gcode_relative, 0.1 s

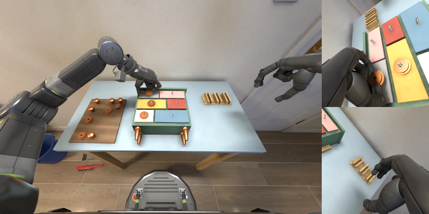R 381 -345 229, 0 0 -100, 94 33 0, 55, tips 15 12 125, 24 81 125, 6 82 125, -10 40 66, -22 39 59. L 487 55 111, 1 2 -100, -25 97 1, 17, tips 18 -24 107, 17 -67 108, 7 -45 63, -10 -42 56, -22 -42 51. Base. Head 0 46. Camera 133 -1 469, 60 0 -80, 0 -100 0

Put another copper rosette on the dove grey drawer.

T1 G91 G1 X0.0 Y0.0 Z0.0 A0.0 B0.0 C0.0 S54.7
T2 G91 G1 X-0.1 Y0.0 Z-4.0 A0.0 B0.0 C0.0 S2.1
